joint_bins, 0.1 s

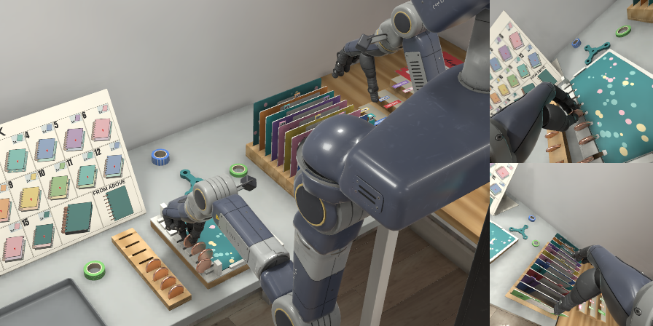R joints 13 37 -10 115 9 -115 3, 482 -220 1127, 0 0 -100, 100 0 0, 96, tips 15 -12 123, 21 106 124, 4 106 125, -13 107 122, -28 104 102. L joints 1 10 -4 86 -1 -59 3, 525 179 858, 0 0 -100, -100 1 0, 0, tips 15 -39 124, 23 -54 126, 6 -54 126, -10 -43 56, -22 -42 51. Torso joints 692. Base. Camera -527 851 2049, 62 -48 -62, -59 -81 3

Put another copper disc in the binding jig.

128 128 128 128 128 128 128 255 128 128 128 128 128 128 128 128 128 128 128 128 128 128 128 128 128 128 127 128 130 128 0 128 128 128 128 128 128 128 128 128 128 128 128 128 128 128 128 128 128 128
